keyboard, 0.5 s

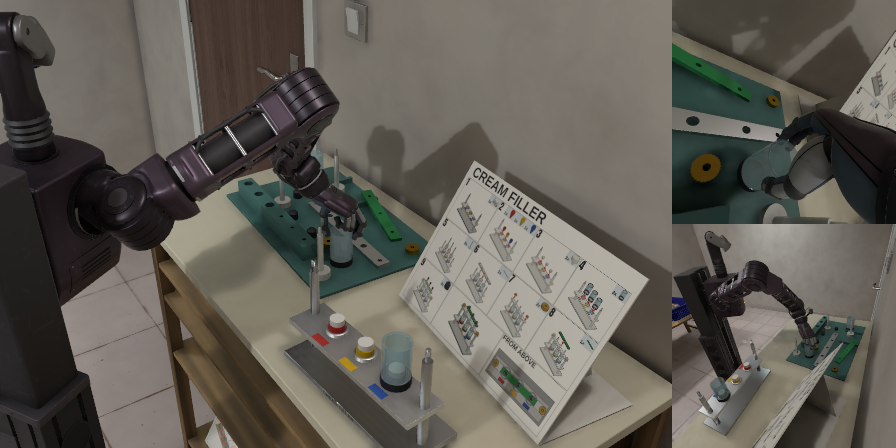R 4 782 1251, 0 100 0, 100 0 -8, 41, tips 13 12 104, 20 65 105, 5 66 105, -8 34 55, -18 33 49. Base. Camera 862, 0 52 85, 100 1 0

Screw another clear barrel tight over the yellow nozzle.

> d6 r84 s59 q3 x16 thumb 0 4 -1 index 0 -5 0 middle 0 -4 0 ring 0 0 -1 little 0 0 -3
